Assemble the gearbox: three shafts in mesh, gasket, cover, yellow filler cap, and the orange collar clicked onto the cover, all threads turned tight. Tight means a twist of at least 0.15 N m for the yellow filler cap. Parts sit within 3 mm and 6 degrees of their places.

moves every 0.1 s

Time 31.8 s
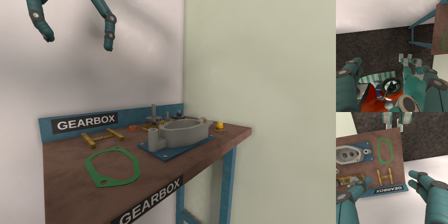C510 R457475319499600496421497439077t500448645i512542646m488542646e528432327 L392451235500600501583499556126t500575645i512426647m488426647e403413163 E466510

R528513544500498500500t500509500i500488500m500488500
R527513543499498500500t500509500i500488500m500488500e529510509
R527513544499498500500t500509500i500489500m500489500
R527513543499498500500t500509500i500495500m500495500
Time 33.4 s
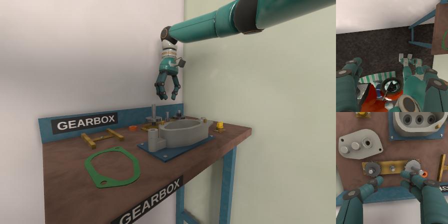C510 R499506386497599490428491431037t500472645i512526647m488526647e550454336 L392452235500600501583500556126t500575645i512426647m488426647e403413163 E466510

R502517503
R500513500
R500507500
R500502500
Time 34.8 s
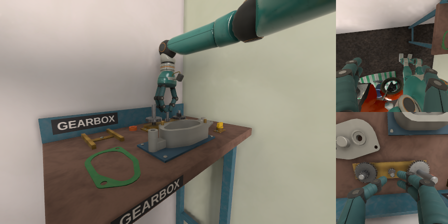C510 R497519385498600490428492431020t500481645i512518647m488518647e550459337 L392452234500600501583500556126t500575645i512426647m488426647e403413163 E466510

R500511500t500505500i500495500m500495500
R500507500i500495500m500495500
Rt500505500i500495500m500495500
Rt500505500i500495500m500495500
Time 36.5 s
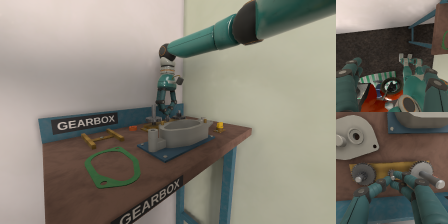C510 R497520385497600491428491431000t500491645i512511647m488503644e550460337 L392452235500600501583500556126t500575645i512426647m488426647e403413163 E466510

R500485499
R500482496
R500480486
R500480474
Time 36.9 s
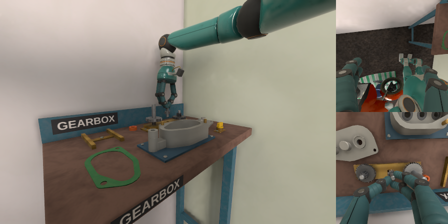C510 R497513381497600491428492431000t500491645i512511647m488503644e552457337 L392452235500600501583500556126t500575645i512426647m488426647e403413163 E466510

R501483462
R502486454e529487493
R502489450t500506498i500490496e527487492
R501493449e524490492
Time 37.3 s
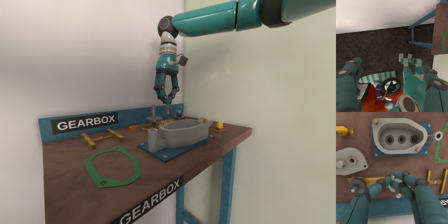C510 R497507361498600491428492431000t500491645i512511647m488503644e564451334 L392452234500600501583500556126t500575645i512426647m488426647e403413163 E466510

R501497449
R501499450
R502502454
R501505460
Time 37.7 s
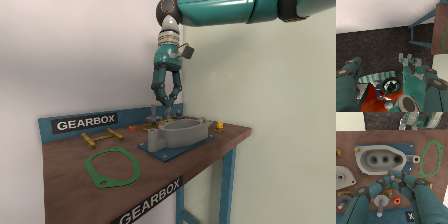C510 R498508340498600491428492431000t500491645i512511647m488503644e572449331 L392452234500600501583500556126t500575645i512426647m488426647e403413163 E466510

R500508471500500501500
R501511484
R501512493
R500512498499500500500
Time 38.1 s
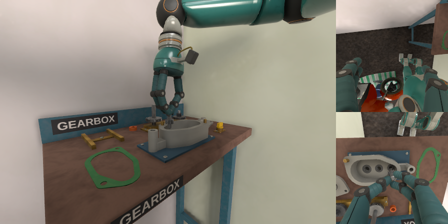C510 R498512334497600491428492431000t500491645i512511647m488503644e574450331 L392452235500600501583500556126t500575645i512426647m488426647e403413163 E466510

R499507500
hold
hold
hold
hold
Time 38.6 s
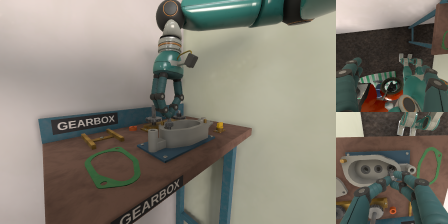C510 R498514334497600491428492431000t500491645i512511647m488503644e574451331 L392452234500600501583500556126t500575645i512426647m488426647e403413163 E466510

R501501500499500500500
R502503500
R502505499498500499500
R502505499497500499500
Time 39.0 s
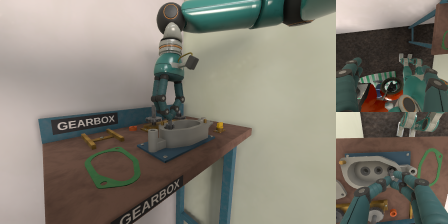C510 R499515334498599488428490431000t500491645i512511647m488503644e574452331 L392452234500600501583500556126t500575645i512426647m488426647e403413163 E466510

R502505499
R501505500499500500500
R500505500
R500504500
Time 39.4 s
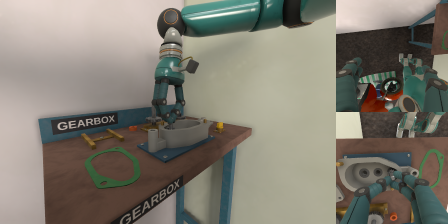C510 R499517334498599487428490431000t500491645i512511647m488503644e574453331 L392452234500600501583500556126t500575645i512426647m488426647e403413163 E466510

R500504500e501497499
R500504500
R500504500
R500504500
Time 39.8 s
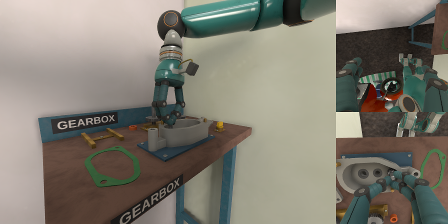C510 R499518334498599487428490431000t500491645i512511647m488503644e574452331 L392451235500600501583500556126t500575645i512426647m488426647e403413163 E466510

R500505500
hold
hold
Rt500505498i500489496
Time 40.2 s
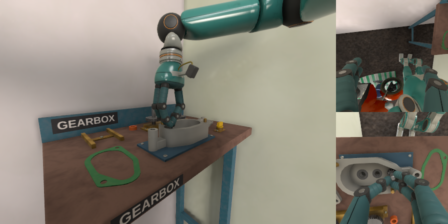C510 R499520334498599487428489431000t500491645i512511647m488503644e574452332 L392451235500600501583500556126t500575645i512426647m488426647e403413163 E466510

R500500499t500503499i500495498
R499500499t500499500i500501500m500501500
R499500499t500498500i500502500m500502500
R499499499t500497500i500503500m500504501
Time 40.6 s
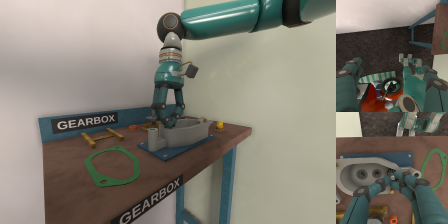C510 R499520333498599487428490431002t500489645i512512647m488503644e573452332 L392451235500600501583500556126t500575645i512426647m488426647e403413163 E466510

R499499498t500497500i500504500m500505501
R499499499t500492499i500508499m500511501
R499495500t500488500i500511500m500516502
R500489503i500508499m500515501
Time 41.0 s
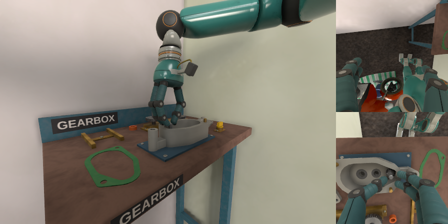C510 R499518333498599487428490431022t500480645i512521647m488516646e573452332 L392451235500600501583500556126t500575645i512426647m488426647e403413163 E466510

R502484512i500505500m500510502
R504482524m500505501
R506484538501501500500t500499500
R508487548
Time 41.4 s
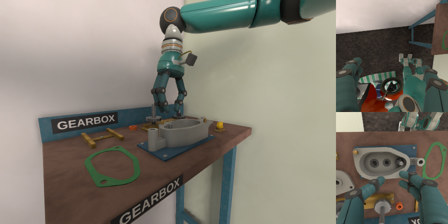C510 R501511346498599487428490432030t500476645i512523647m488523647e573451331 L392451235500600501583500556126t500575645i512426647m488426647e403413163 E466510

R510492553m500501500
R510495554501500500500
R509498554e485502505
R509500554e480502506
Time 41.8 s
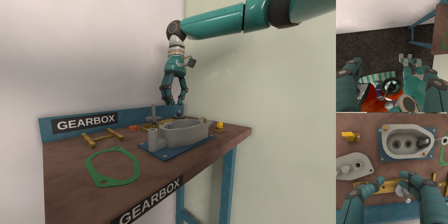C510 R504509369497599488428489432031t500476645i512524647m488523647e569452333 L392451234500600501583500556126t500575645i512426647m488426647e403413163 E466510

R509503554502500499500
R509507553502501499500
R508511549
R507514542
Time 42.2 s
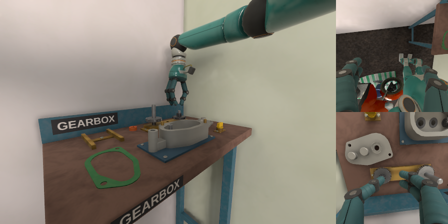C510 R508512391497599489427490432031t500475645i512524647m488523647e556456336 L392452234500600501583500556126t500575645i512426647m488426647e403413163 E466510

R505515529
R502514517502500500500
R501510508
hold
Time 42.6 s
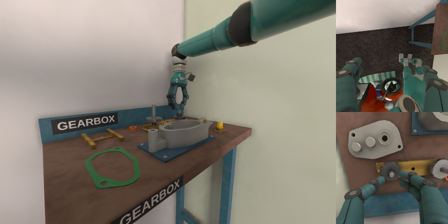C510 R509517397497599490427491432031t500475645i512524647m488523647e547461338 L392452234500600501583500556126t500575645i512426647m488426647e403413163 E466510

hold
hold
hold
R500503501t500505500i500495500m500495500
R500507502
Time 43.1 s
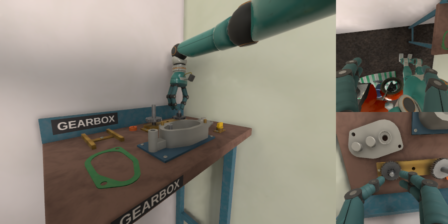C510 R509517397497600491427491432031t500476645i512523647m488523647e547461338 L392452234500600501583500556126t500575645i512426647m488426647e403413163 E466510

R500510501t500505500i500495500m500495500
R500510500t500505500i500494500m500495500
Rt500505500i500495500m500495500
R499502500t500505500i500494500m500495500
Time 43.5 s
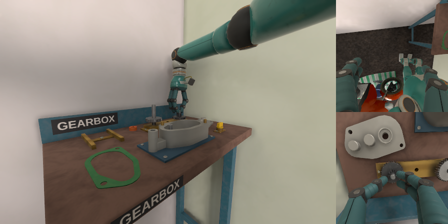C510 R510521398497600491427491432016t500483645i512516647m488517647e547463338 L392452234500600501583500556126t500575645i512426647m488426647e403413163 E466510

Rt500505500i500494500m500494500
R500500500t500505500i500494500m500494500
Rt500505500i500494500m500494500
Rt500501500i500499500m500494500
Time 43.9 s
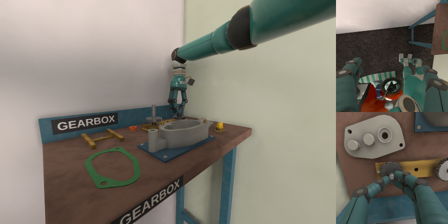C510 R509521398497600491427491432006t500488646i512512648m488510647e547463338 L392452234500600501583500556126t500575645i512426647m488426647e403413163 E466510

Rt500499500i500499499m500494500
Rt500504499i500494498m500498499
Rt500510496i500491496m500496497
Rt500514494i500488495m500494496
